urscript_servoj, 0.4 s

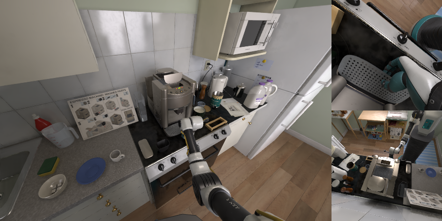R joints 31 3 76 8 -84 164, 633 -272 947, 84 22 -50, -48 -15 -87, 15, tips 15 32 124, 23 63 125, 6 62 125, -10 40 66, -21 39 59. Torso joints 457. Base. Camera 88 -37 1576, 78 -14 -60, -18 -98 -1
servoj([0.5492, 0.0603, 1.3238, 0.1311, -1.4728, 2.8567])
rq_move(214)
set_thumb([0.015, 0.032, 0.124])
set_index([0.023, 0.063, 0.125])
set_middle([0.006, 0.062, 0.125])
set_ring([-0.010, 0.040, 0.066])
set_little([-0.021, 0.039, 0.059])
set_torso([0.457])
set_base([0.000, 0.000, 0.0000])

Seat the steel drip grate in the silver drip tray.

servoj([0.5081, 0.0791, 1.3918, 0.1501, -1.5006, 2.8592])
rq_move(215)
set_index([0.023, 0.062, 0.125])
set_middle([0.006, 0.062, 0.126])
set_little([-0.022, 0.039, 0.059])
set_base([0.000, 0.000, -0.0001])
